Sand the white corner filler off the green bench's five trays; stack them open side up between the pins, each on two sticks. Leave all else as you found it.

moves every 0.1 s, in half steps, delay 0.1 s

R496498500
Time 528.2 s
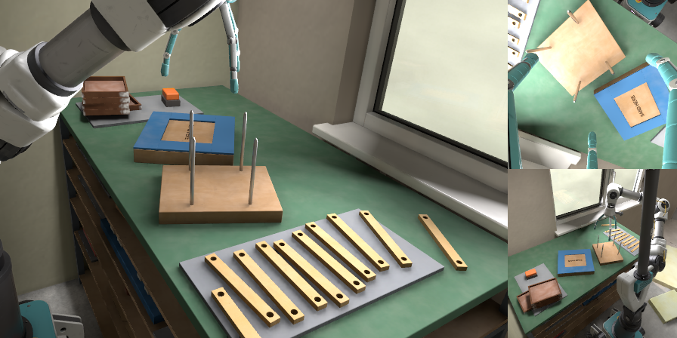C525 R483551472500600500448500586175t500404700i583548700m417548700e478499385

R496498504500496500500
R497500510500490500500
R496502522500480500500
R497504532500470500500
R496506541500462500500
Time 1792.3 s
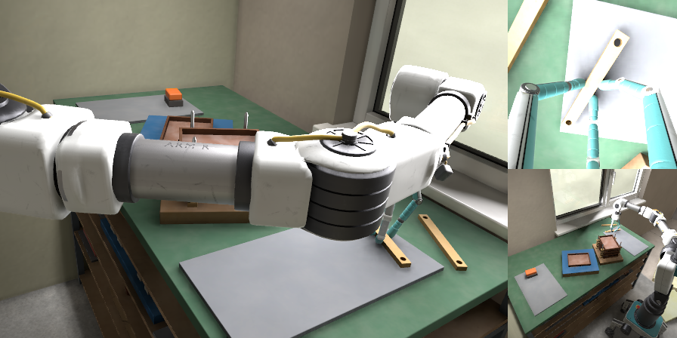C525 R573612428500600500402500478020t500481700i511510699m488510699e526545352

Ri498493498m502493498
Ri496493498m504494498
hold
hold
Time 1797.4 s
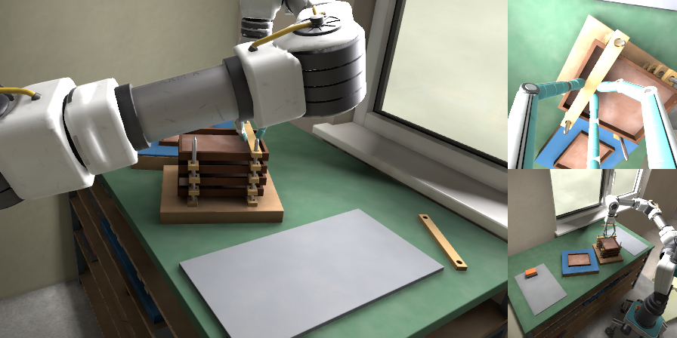C525 R504579463501600500401501485018t500481700i509510698m490510698e520521377

hold
Rt500508498i497495499m503496499
Rt500503500i499498500m501499500
Rt500499500i501500500m499500500
Rt500499500i501500500m498500500
Rt500498500i502501500m498501500
Rt500498500i503501500m497501500
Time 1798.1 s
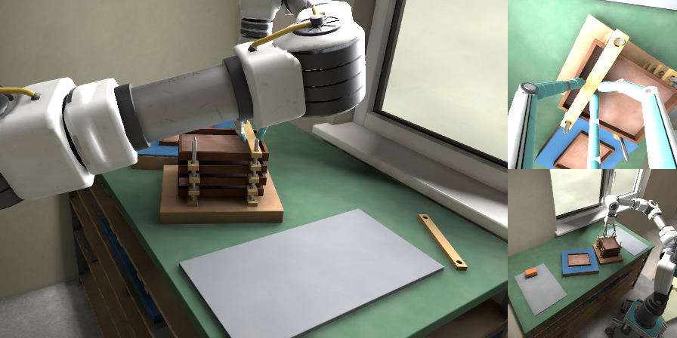C525 R504579463501600500401501485021t500479700i510510699m489511698e520521377

Rt500495499i508503500m494502500
Ri509503500m492502500
Ri508501501m493501501
hold
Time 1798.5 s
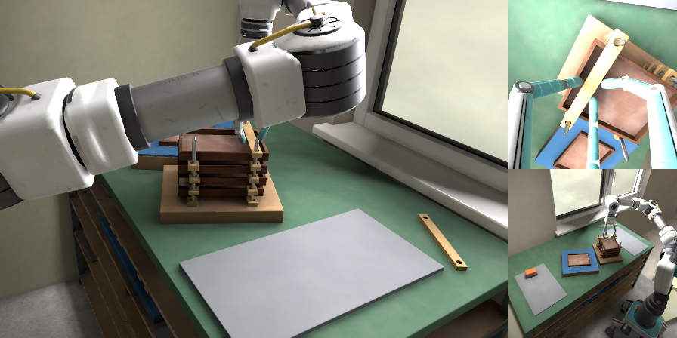C525 R504579463501600500401500485034t500475699i519513699m481513698e520521377

Rm498500501
Ri501500500
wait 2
R498480500i501500500m499500500
R500458498
R508430495
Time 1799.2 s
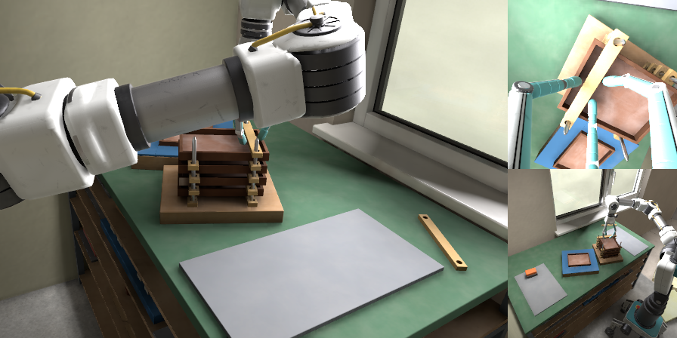C525 R504579463500600500401500485038t500474699i522513700m478513700e520521377

R521414490e489464491
R554426477
R587452462500502500500
R612482452500504500500
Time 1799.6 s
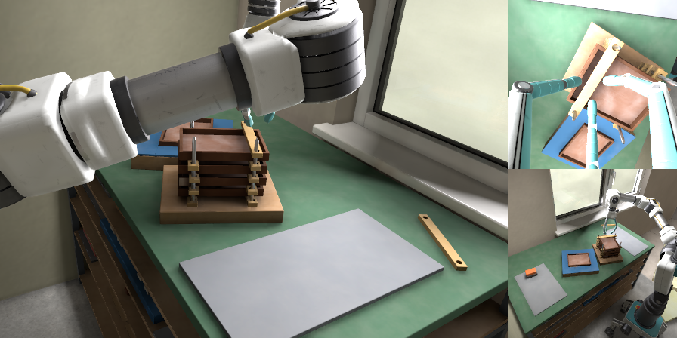C525 R508567462501600500401500485039t500474699i522513700m478513700e519515376

R624498449500506500500
R626504449
R624506447500504498500
R624508447500504498500
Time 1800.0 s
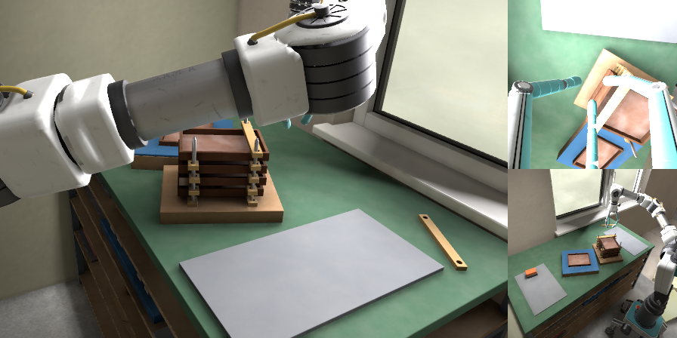C525 R527565454500600500401500487039t500474699i522513700m478513700e521517368

R624510447500504498500
R624510449500504498500
R624510449500504498500
R624510449500504498500
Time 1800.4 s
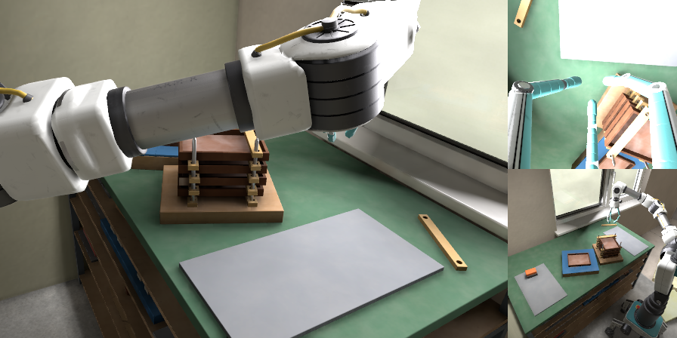C525 R548567445500600500401500489039t500474699i522513700m478513700e522520363

R624510449500504498500
R624510449500506498500
R622510449
R616510451500504498500
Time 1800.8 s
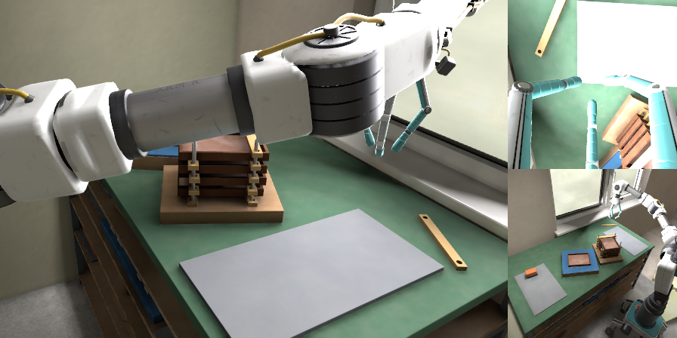C525 R569569436499600500400499492039t500474699i522513700m478513700e522521364

R606508454500504498500
R583506462
R560502473
R533500483
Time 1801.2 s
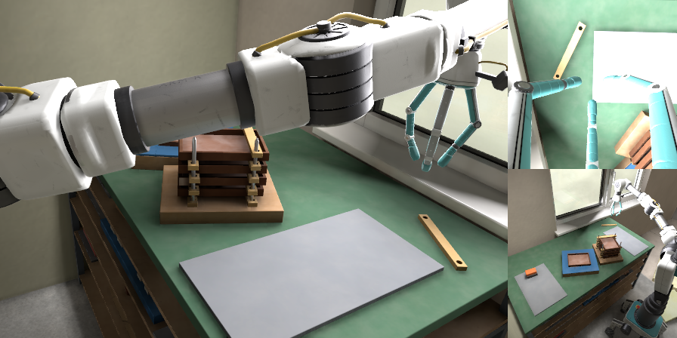C525 R588571429499600500400499494039t500474699i522513700m478513700e521522374

hold
hold
hold
hold
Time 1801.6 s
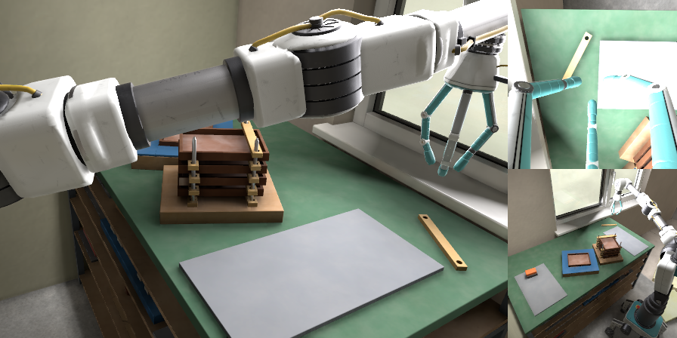C525 R593571427500600500400500494039t500474699i522513700m478513700e520521378

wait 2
R492498499
hold
R492498497
hold
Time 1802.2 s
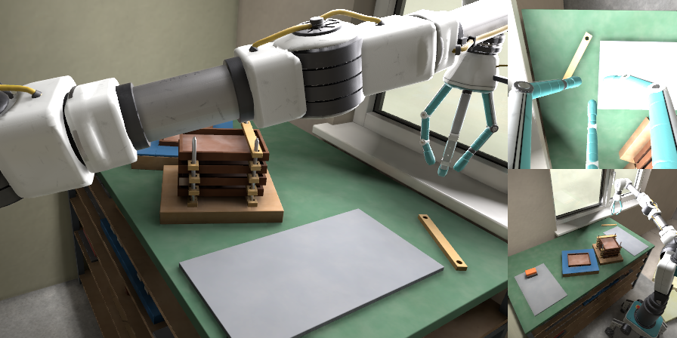C525 R593572427500600500400500494039t500474699i522513700m478513700e520521378

hold
hold
hold
R494502501
R494518501e509522505
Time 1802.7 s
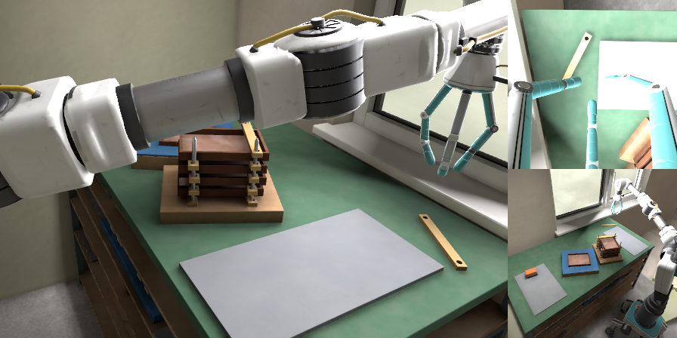C525 R593572427500600500400500494039t500474699i522513700m478513700e520521377

R496538502498500500500e516542499
R498560502e525562488
R498572502e530574481
R496564500e530572479
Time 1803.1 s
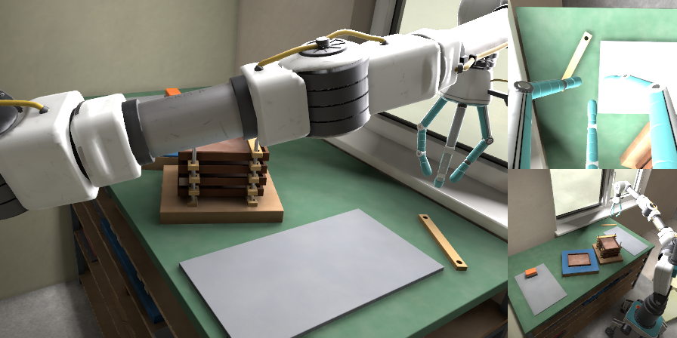C525 R593579427500600499400500494039t500474699i522513700m478513700e522526376

R494554499e527568484
R494542499e523558490
R494540501e522556494
R496538498e522554496
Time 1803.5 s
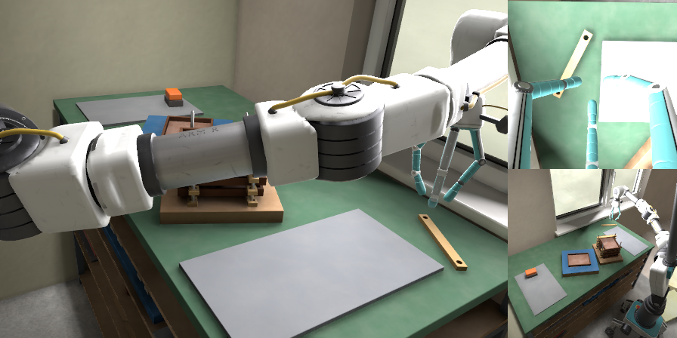C525 R593589427500600499400500494039t500474699i522513700m478513700e527537370

R496538498e522558496
R496536498e522558496
R494536499e522560494
R494532497e522562494
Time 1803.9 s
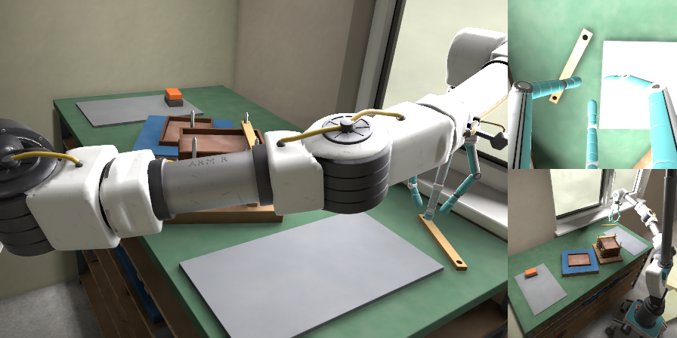C525 R593596427500600499400500494039t500474699i522513700m478513700e530546368

R494522497502500500500e522562494
R494506497e516548499
R494496497
hold
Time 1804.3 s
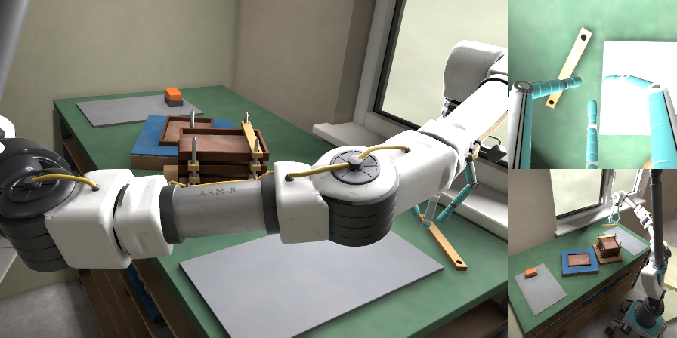C525 R593600427500600500400500494039t500474699i522513700m478513700e534556365

hold
hold
hold
hold
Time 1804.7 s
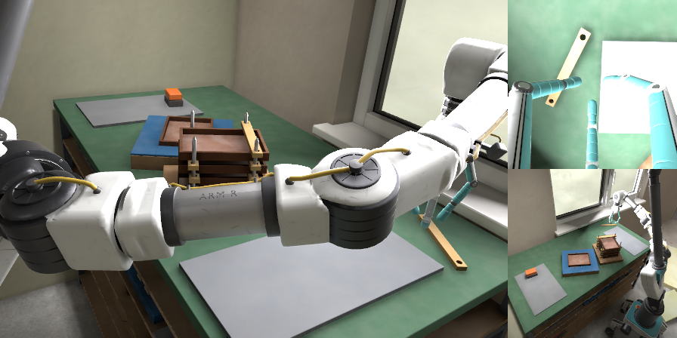C525 R592599427500600500400500494039t500474699i522513700m478513700e534556365

R500482502
R507470505
R529482515
R549508526
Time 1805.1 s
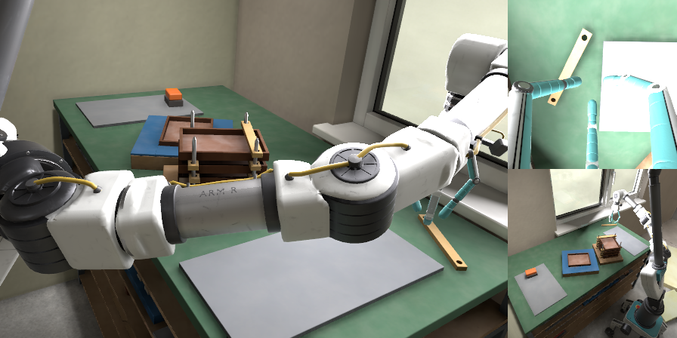C525 R593596427500600500400500494039t500474699i522513700m478513700e534555366

R555528529
R546528524
R527514514
hold
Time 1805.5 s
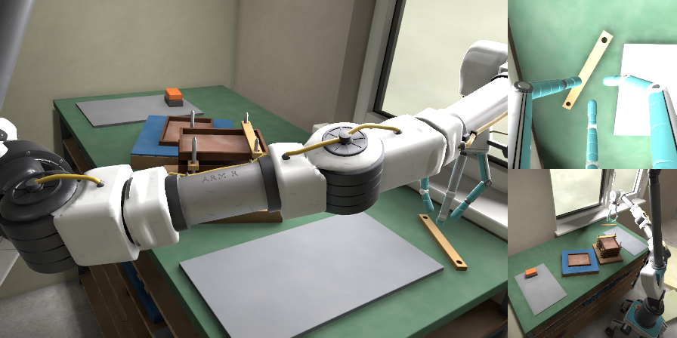C525 R602600431499600500400499494039t500474699i522513700m478513700e533553379

hold
hold
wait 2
R496516500
R498534500500500498500
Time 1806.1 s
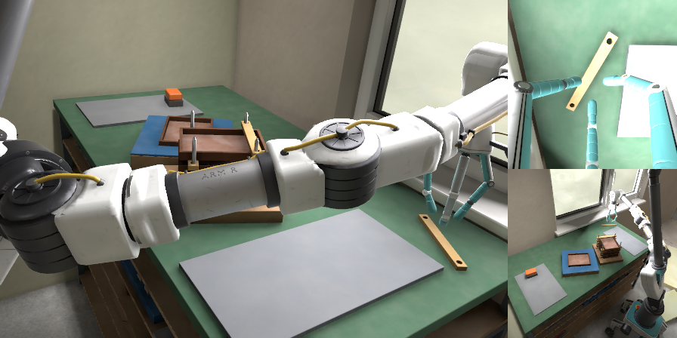C525 R604600432500600500400500494039t500474699i522513700m478513700e532553382

R498556500
R498564502
R498558500
R496544500
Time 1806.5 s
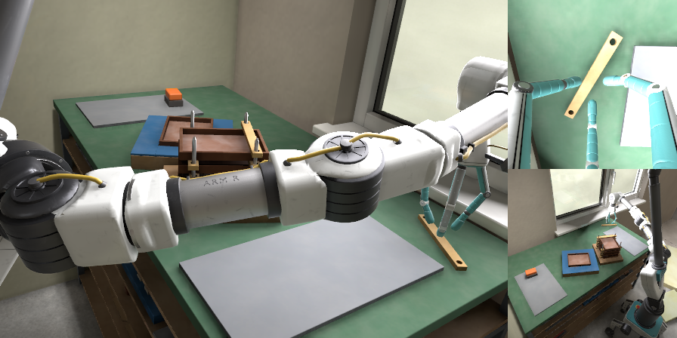C525 R604608432501600500400501494039t500474699i522513700m478513700e534558379

R496524500
hold
hold
hold
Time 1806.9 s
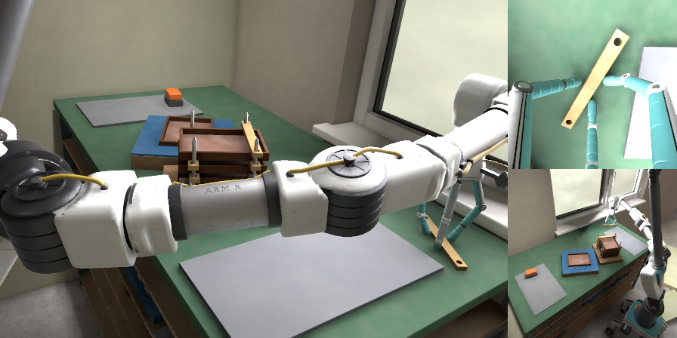C525 R604614432501600500400501494039t500474699i523513700m478513700e534561377

R496498498
hold
hold
R498498498
Ri501501500m499501500
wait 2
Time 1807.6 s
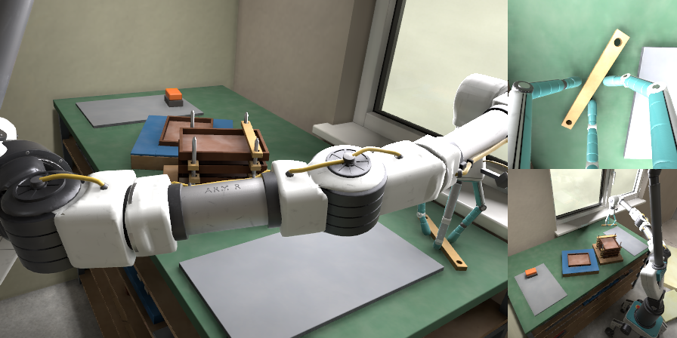C525 R604614432500600500400500494040t500474699i523513699m477514699e534561378

Rt500502500i498499500m502499500
Rt500508500i493496500m507496500
Rt500512500i490494500m510494500
Rt500501500i498499500m502499500
Rt500504498i495496498m505496498
Rt500506497i494495497m505495497
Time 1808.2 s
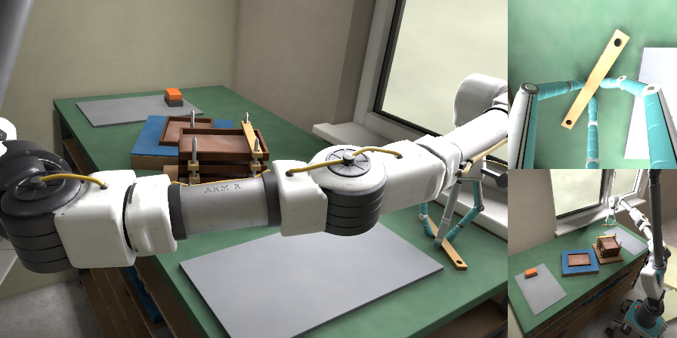C525 R604614432501600500400501494026t500480700i516511700m483511700e534561378

Rt500508498i493494498m506494498
Rt500508498i496495498
Rt500507498i498495499m503495499
Ri499495499
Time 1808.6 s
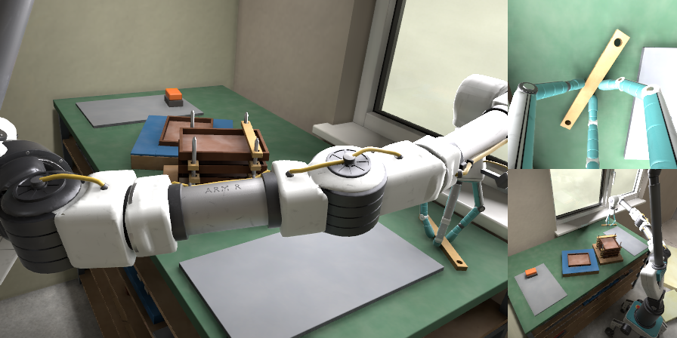C525 R604614432501600500400501494022t500481699i513509698m486509698e534561377

Ri499494499m502495499
hold
hold
Ri499494499m501494499
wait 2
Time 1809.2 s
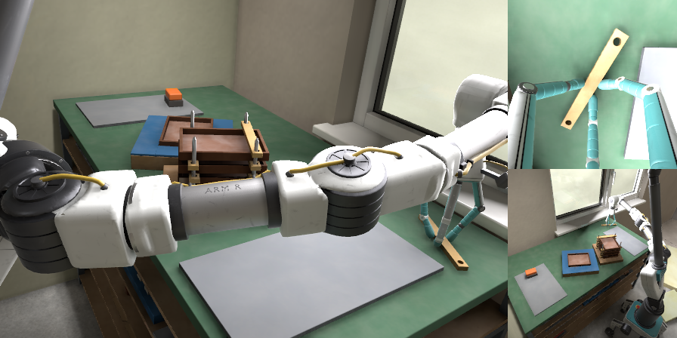C525 R604614432501600500400501494022t500480699i514509698m486509698e534561377

R494496501
hold
Ri500494499m500494499
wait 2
R496480498
R490462501
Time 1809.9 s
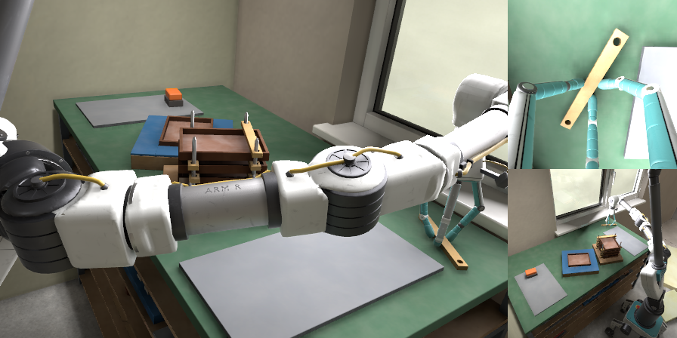C525 R604614432501600500400501494022t500480699i514508698m486508698e534561377

R468444507
R441434513
R415432520
R398432523
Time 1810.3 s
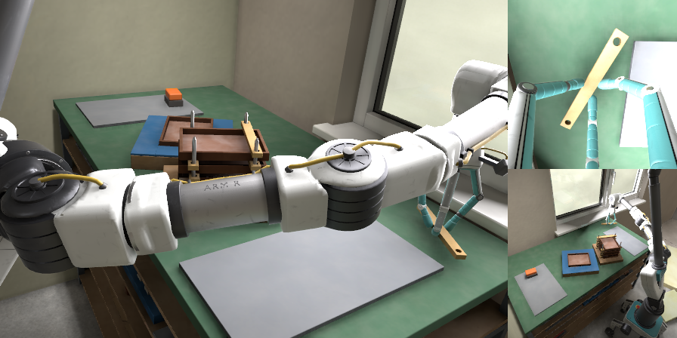C525 R601607433501600500400501494022t500480699i514508698m486508698e534558376

R394438524
R400444523e496478476
R421454517e495472486
R439466514e493472491
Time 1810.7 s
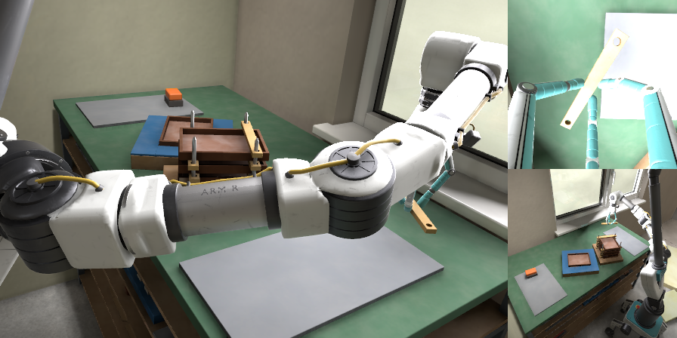C525 R585597437502600500400502494022t500480699i514508698m486508698e534556369

R465480507
hold
R492494501
hold
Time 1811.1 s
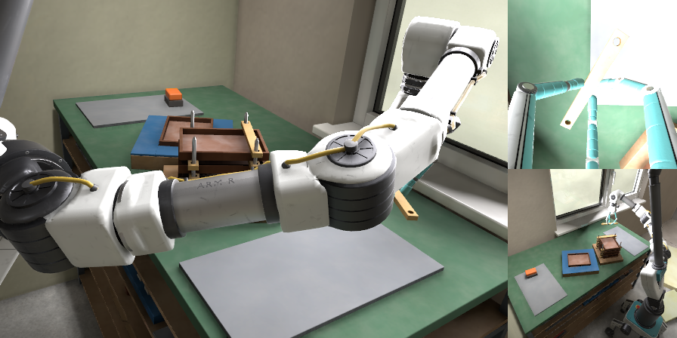C525 R578593439501600500400501494022t500480699i514508698m486508698e533552367

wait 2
R496490498
R496476496e495492507
R494454497502500498500e491476509
R494436497e483462512
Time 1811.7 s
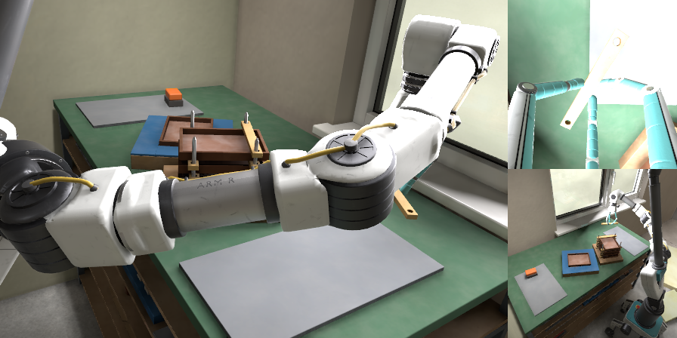C525 R577592439501600500400501494022t500480699i514508698m486508698e533551367

R492424497e480450520
R494428501e476444522
R496434500e476442522
R496448500e478450518
